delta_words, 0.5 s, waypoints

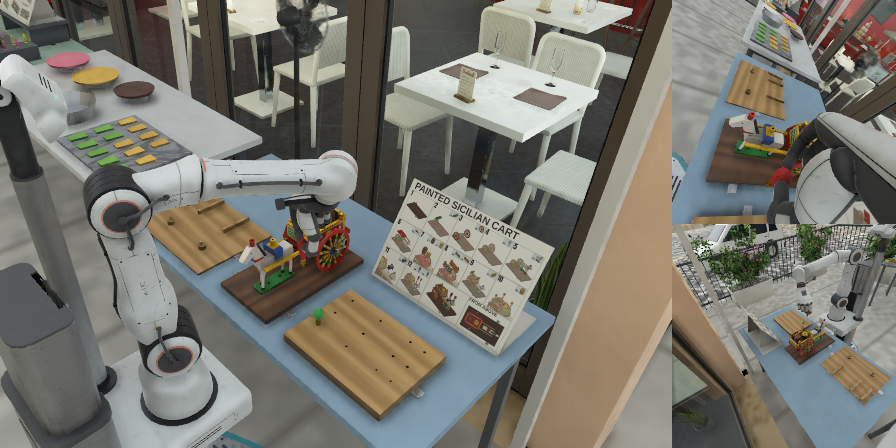R -48 847 1069, 0 100 -7, -35 7 93, 9, tips 24 44 154, 25 85 156, 9 64 89, -14 60 80, -31 59 72. Base. Camera 1048, 2 59 81, 100 -3 0

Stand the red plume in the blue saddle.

R left 68 up 20 away 82 cw 4 close 9t500508497i501492497m500500500r500500500l501500500 B500500500
